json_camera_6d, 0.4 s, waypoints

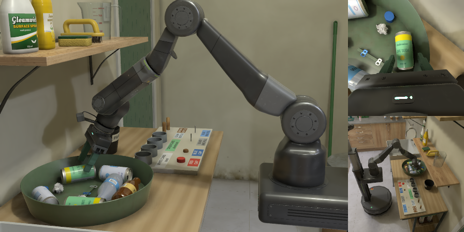R -299 157 1333, -48 86 18, -43 -41 81, 63. Base. Camera 538, -1 -97 -24
{"arm": {"position": [-0.299, 0.157, 1.333], "rotation": [-0.763, -0.315, -0.565, -0.429, -0.407, 0.806], "gripper": 0.063}, "base": [0.000, 0.000, 0.000]}

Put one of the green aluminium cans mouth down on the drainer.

{"arm": {"position": [-0.308, 0.190, 1.341], "rotation": [-0.762, -0.316, -0.566, -0.430, -0.407, 0.806], "gripper": 0.063}, "base": [0.000, 0.000, 0.000]}
